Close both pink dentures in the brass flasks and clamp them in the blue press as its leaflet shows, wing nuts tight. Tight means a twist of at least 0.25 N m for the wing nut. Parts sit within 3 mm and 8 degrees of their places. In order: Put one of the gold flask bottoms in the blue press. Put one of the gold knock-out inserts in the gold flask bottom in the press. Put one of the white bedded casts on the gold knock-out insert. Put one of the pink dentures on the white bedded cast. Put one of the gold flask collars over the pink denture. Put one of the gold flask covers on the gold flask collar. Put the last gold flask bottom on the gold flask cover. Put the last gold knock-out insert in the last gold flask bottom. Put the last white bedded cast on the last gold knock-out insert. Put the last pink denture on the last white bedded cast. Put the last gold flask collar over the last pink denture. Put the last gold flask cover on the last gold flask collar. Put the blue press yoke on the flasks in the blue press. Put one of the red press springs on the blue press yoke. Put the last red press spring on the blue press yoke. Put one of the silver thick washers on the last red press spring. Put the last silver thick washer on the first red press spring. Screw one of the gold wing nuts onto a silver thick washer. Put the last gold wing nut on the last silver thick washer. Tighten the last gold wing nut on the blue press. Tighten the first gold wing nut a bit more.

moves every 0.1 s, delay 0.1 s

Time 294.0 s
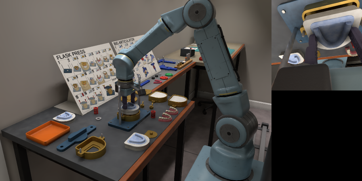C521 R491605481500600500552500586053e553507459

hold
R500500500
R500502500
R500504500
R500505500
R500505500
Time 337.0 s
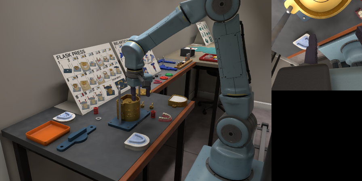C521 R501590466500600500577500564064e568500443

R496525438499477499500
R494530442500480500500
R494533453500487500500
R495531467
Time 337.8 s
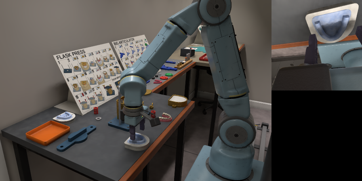C521 R499611431501600500547499588064e555503440

R500500500
hold
R500501500
R500504500
R500508500
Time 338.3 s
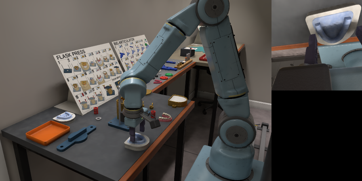C521 R499612431501600500547500588064e555503440

R500508501
R501506502500500500460
R501503502500500500460
R500501501500500500460
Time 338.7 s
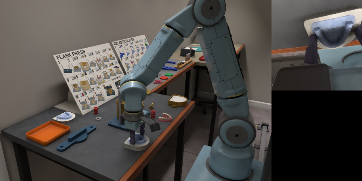C521 R499615431501600500547500588060e552504441

R500500500500500500460
R500500500500500500490
R500500500500500500490
R500497500500500500490
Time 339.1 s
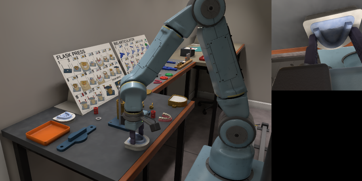C521 R499615432501600500547500588053e552504441

R500490500
R501480504
R503468515
R505460527
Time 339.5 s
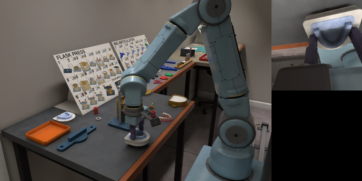C521 R500609433501600500547500588053e556503440

R507456539500501500500
R508457548501502500500
R505462555501502500500
R497470557500502499500
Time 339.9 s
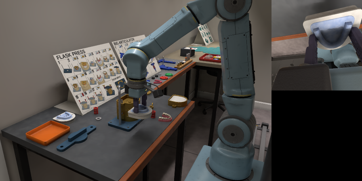C521 R503591451500600500549500587053e570499438

R485481558500502499500
R477493555500502500500
R473505545
R476512532
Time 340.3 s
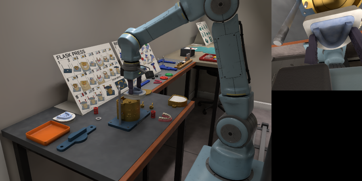C521 R496584474501600499551500586053e566501445

R485514516
R494512506
hold
R500502499
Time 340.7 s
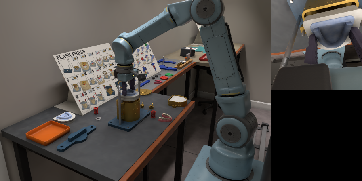C521 R490589481501600500551500586053e558504453

hold
hold
R500500500
R500502500
R500504500
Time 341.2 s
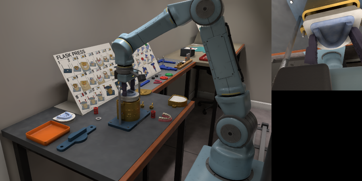C521 R490590481500600500551500586053e558504453

R500505500
R500505500
R500505500
R500505500
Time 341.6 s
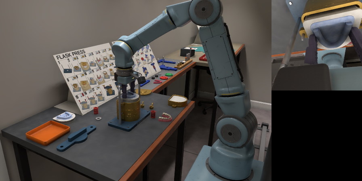C521 R490592481500600500551500586053e557504453

R500505500
R500505500
R500505500
R500504500
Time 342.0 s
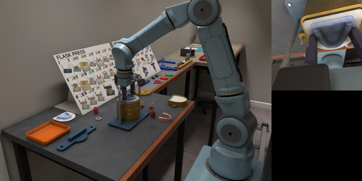C521 R490595481500600500551500586053e556505454

R500504500
R500504500
R500500500
hold
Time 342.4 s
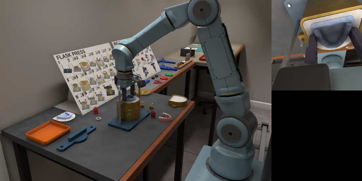C521 R490595481500600500551500586053e556505454

hold
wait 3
R500500500500500500510
R500500500500500500508
hold
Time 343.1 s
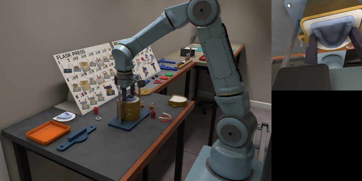C521 R490595481500600500551500586053e556505454

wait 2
R500500500
R500499499
R500496498
R500491499500500500509
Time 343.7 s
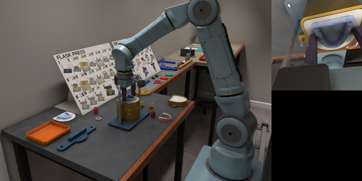C521 R490595481500600500551500586061e556505454

R506488497
R515488493
R529492489
R540498487500499500500
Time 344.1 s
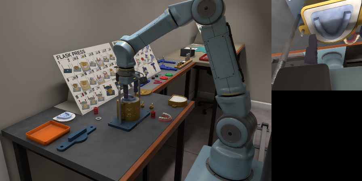C521 R493591479500600500551500586070e560503451

R548508491500498500500
R550519497500498499500
R548528504500498499500
R544533509500497500500
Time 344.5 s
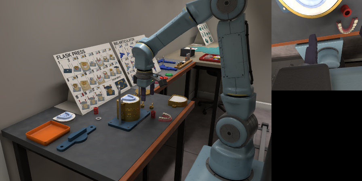C521 R513594475500600500550500587070e572499443

R536535510
R525534508
R513527505
R505519502
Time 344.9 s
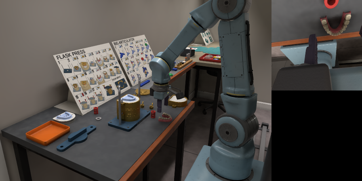C521 R528609479500600500547500588070e573499445

R501511500
hold
R500501500
hold
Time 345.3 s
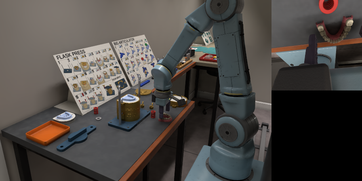C521 R529615479500600500547500588070e570500449

hold
R500503500
R500510500500499500500
R500513501
R501511502500500500460
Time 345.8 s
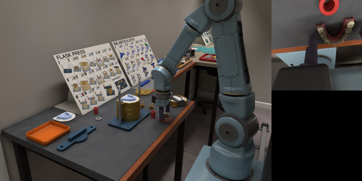C521 R529617479500600500547500588070e568501450

R501507501500500500460
R501503500500500500460
R500501500500500500460
R500500500500500500490
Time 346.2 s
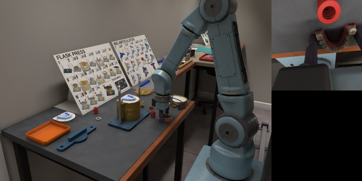C521 R530620480500600500547500588060e566502452

R500496500500500500490
R500489500500500500490
R495479499
R489469498
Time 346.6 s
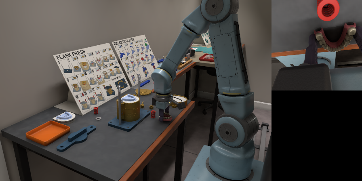C521 R530618480500600500547500588059e568501451

R480460495500501500500
R471455493500502500500
R462456492500502500500
R456460494500502500500
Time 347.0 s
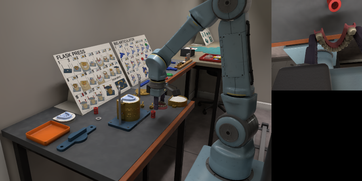C521 R522602478500600500548500588059e574499443

R451470499499502500500
R448482505499502500500
R451494509
R461505510500501500500
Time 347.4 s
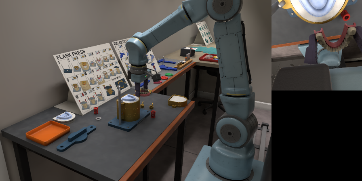C521 R501588477501600500551500586059e566501446

R474510508
R488512504
R497509501
hold
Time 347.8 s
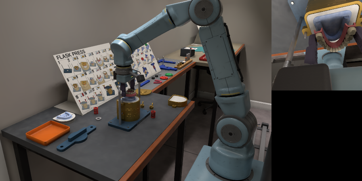C521 R489591480501600500551500586059e556505453

hold
hold
R500501500
R500504501500501500500
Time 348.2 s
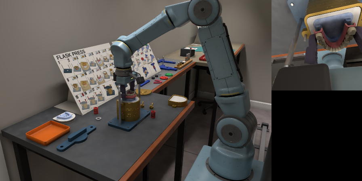C521 R489592481501600500552500586059e556505453

R500506501
R500506500
R500505500
R500505500
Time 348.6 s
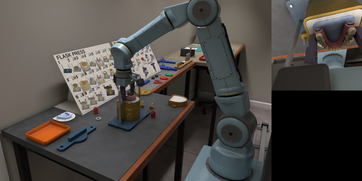C521 R489594481501600500552500585059e555505453

R500504500
R500500500
hold
hold
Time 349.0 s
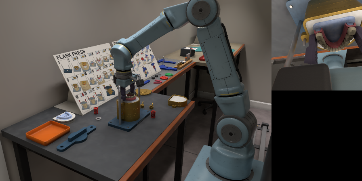C521 R489595481501600500552500585059e555505454

hold
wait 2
R500500500500500500510
hold
hold
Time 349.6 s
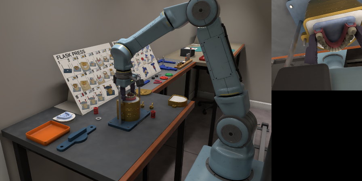C521 R489595481501600500552500585067e555505454

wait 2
R500500499
R499497498
R499490499
R502485499500500500488
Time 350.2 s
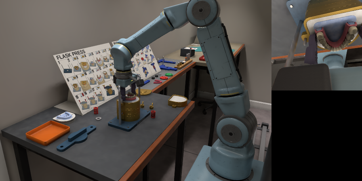C521 R489594480501600500552500585069e555505453

R510484497
R521486495
R538489497
R551495503500499500500
